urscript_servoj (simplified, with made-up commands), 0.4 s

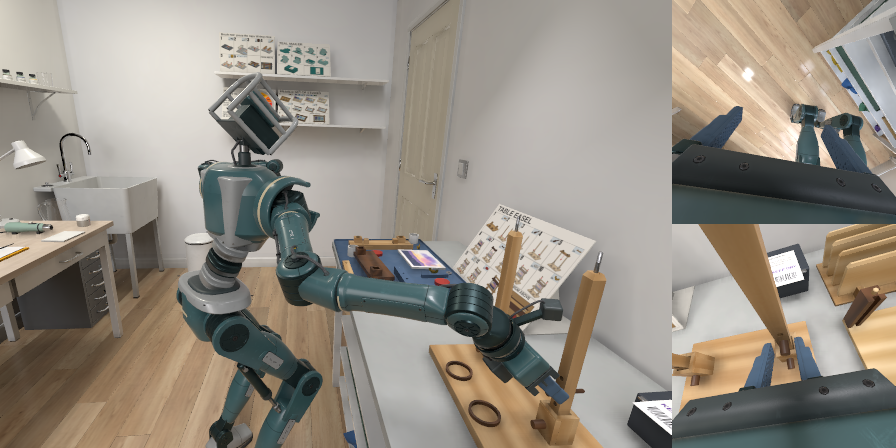R joints 111 124 -92 58 -81 56 -38, 126 -869 126, 60 -44 -67, -59 -81 1, 30. L joints 98 82 -88 128 97 -97 46, 330 332 135, 0 0 -100, 0 -100 0, 110. Torso joints 319. Base. Camera -435 -979 514, 63 73 -28, 76 -65 3
right: servoj([1.9366, 2.1727, -1.6056, 1.0208, -1.4141, 0.9799, -0.6635])
right: rq_move(186)
left: servoj([1.7144, 1.4378, -1.5402, 2.2403, 1.6938, -1.6941, 0.8111])
left: rq_move(0)
set_torso([0.319])
set_base([0.000, 0.000, 0.0000])

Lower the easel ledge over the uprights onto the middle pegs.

right: servoj([1.8977, 2.2447, -1.5096, 1.1158, -1.4440, 1.0440, -0.6248])
set_base([0.000, 0.000, -0.0003])
